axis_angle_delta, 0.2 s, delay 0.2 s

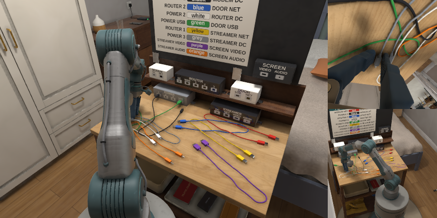R 510 272 14, -30 3 -95, -95 -14 29, 19. Base. Camera -217 -268 645, 74 37 -56, 42 -91 -5

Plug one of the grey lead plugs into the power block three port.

position: 0.0 -0.5 -0.2; rotation: -0.81 0.50 -0.29 0.8; gripper: 2.0
base: 0.0 0.0 0.0
